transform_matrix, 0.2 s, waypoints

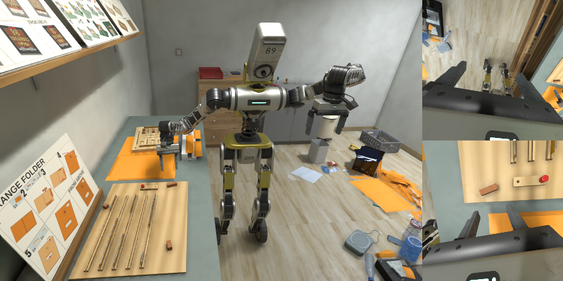R 243 -465 922, 35 5 -94, 16 -99 0, 59. L 464 155 1226, 0 0 -100, 0 -100 0, 110. Base. Camera 1208 -337 1603, -87 7 -48, 8 100 2
right matrix: 0.924 0.159 0.348 0.243 0.150 -0.987 0.054 -0.465 0.352 0.002 -0.936 0.922; gripper: 0.059
left matrix: 1.000 0.002 0.000 0.464 0.002 -1.000 -0.001 0.155 0.000 0.001 -1.000 1.226; gripper: 0.110
base: 0.000 0.000 0.000

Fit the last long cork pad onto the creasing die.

right matrix: 0.902 0.274 0.333 0.278 0.257 -0.962 0.094 -0.458 0.346 0.001 -0.938 0.910
